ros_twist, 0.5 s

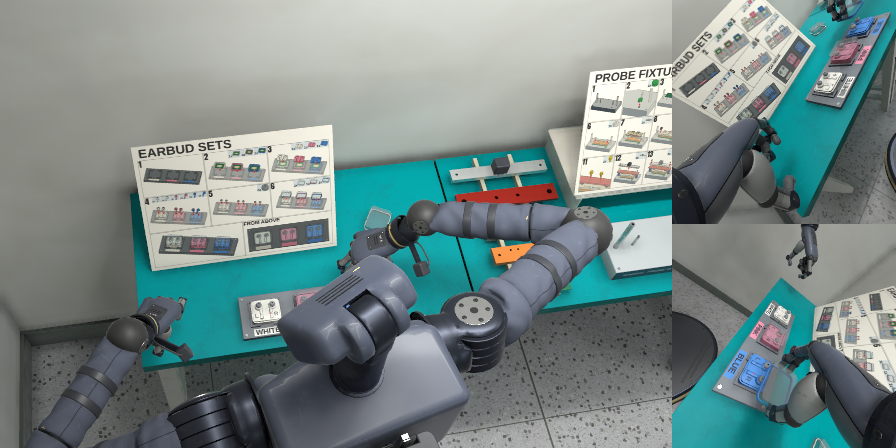R 384 -213 76, -2 -1 -100, 29 96 -1, 56, tips 15 9 125, 24 80 126, 6 81 125, -11 43 56, -22 42 51. L 400 215 77, 0 0 -100, -74 67 0, 32, tips 16 -14 108, 16 -79 109, 6 -43 74, -10 -40 66, -21 -39 60. Base. Camera -299 273 1659, 44 -26 -86, -39 -92 7

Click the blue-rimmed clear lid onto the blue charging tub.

right_twist: {linear: {x: -0.044, y: 0.052, z: -0.013}, angular: {x: 0.01, y: 0.00, z: 0.13}}
right_gripper: {position: 0.041}
right_thumb: {thumb_x: 0.000, thumb_y: 0.000, thumb_z: 0.000}
right_index: {index_x: 0.000, index_y: 0.000, index_z: 0.000}
right_middle: {middle_x: 0.000, middle_y: 0.000, middle_z: 0.000}
right_ring: {ring_x: 0.000, ring_y: 0.000, ring_z: 0.000}
right_little: {little_x: 0.000, little_y: 0.000, little_z: 0.000}
left_twist: {linear: {x: 0.000, y: 0.000, z: 0.000}, angular: {x: 0.00, y: 0.00, z: 0.00}}
left_gripper: {position: 0.032}
left_thumb: {thumb_x: 0.000, thumb_y: 0.000, thumb_z: 0.000}
left_index: {index_x: 0.000, index_y: 0.000, index_z: 0.000}
left_middle: {middle_x: 0.000, middle_y: 0.000, middle_z: 0.000}
left_ring: {ring_x: 0.000, ring_y: 0.000, ring_z: 0.000}
left_little: {little_x: 0.000, little_y: 0.000, little_z: 0.000}
cmd_vel: {linear: {x: 0.000, y: 0.000}, angular: {z: 0.000}}
